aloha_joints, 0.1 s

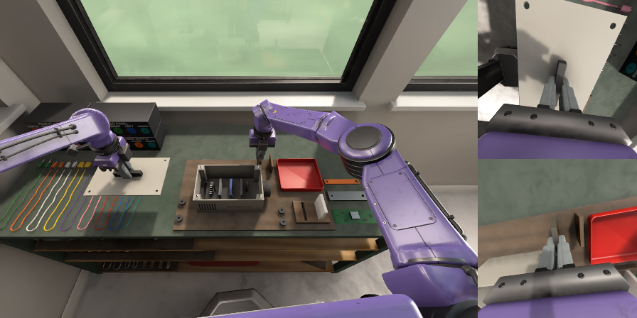R joints 91 13 57 49 92 79 14, 638 -145 92, 0 0 -100, -10 -100 0, 9. L joints 111 54 55 93 -53 -86 -38, 537 319 180, 0 0 -100, 100 -9 0, 13. Torso joints 817. Base. Head -6 52. Camera 126 -7 727, 62 -6 -78, -10 -100 0
[1.941, 0.950, 0.958, 1.620, -0.930, -1.497, -0.657, 0.14, 1.593, 0.219, 0.993, 0.859, 1.601, 1.376, 0.251, 0.09, 0.817, 0.000, 0.000, 0.000, -0.100, 0.900]

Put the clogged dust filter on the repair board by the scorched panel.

[1.943, 0.951, 0.959, 1.622, -0.929, -1.498, -0.656, 0.08, 1.589, 0.224, 0.992, 0.872, 1.595, 1.355, 0.269, 0.06, 0.817, 0.000, 0.000, 0.000, -0.099, 0.900]
